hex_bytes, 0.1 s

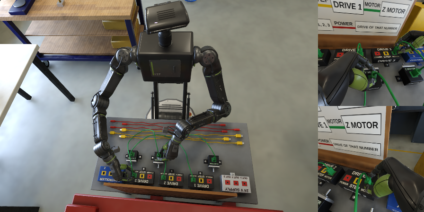R -225 1073 156, 66 75 -3, -3 -2 -100, 6, tips 16 32 124, 16 60 125, 7 45 62, -10 43 56, -22 42 51. L -78 1065 257, -66 75 1, -7 -7 99, 3, tips 10 -35 124, 21 -60 126, 7 -45 62, -10 -43 56, -22 -42 51. Base. Camera 1137, -7 88 47, 100 8 0

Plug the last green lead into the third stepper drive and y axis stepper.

800800800800800800FFF800800800800800800800800800800800800800800800800800800800800800FFF8007F47F88058117FA800800811800800800800800800800800800
